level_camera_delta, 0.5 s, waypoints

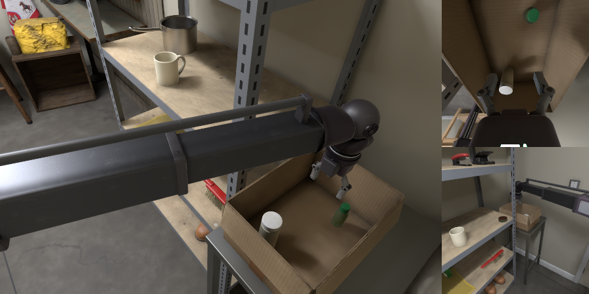R 263 521 428, -1 100 0, 64 0 -77, 60. Camera 711, 3 69 72, 100 -4 0

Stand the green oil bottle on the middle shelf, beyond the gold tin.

R586500516500500500500
